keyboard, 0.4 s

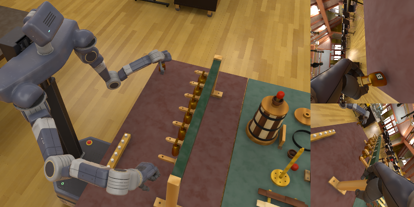R -20 951 440, 32 94 -11, 33 0 95, 18, tips 15 24 125, 15 70 125, 6 43 74, -10 40 66, -22 39 60. L 56 1165 1424, -26 77 59, -91 0 -41, 13, tips 15 -27 124, 15 -65 125, 7 -44 68, -10 -40 60, -21 -40 54. Base. Camera 1256, 0 75 66, 100 0 0

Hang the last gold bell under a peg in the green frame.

R> x1 L> d11 r20 s68 e10 x13 middle 0 0 -3 ring 0 -1 -2 little 0 -1 -2
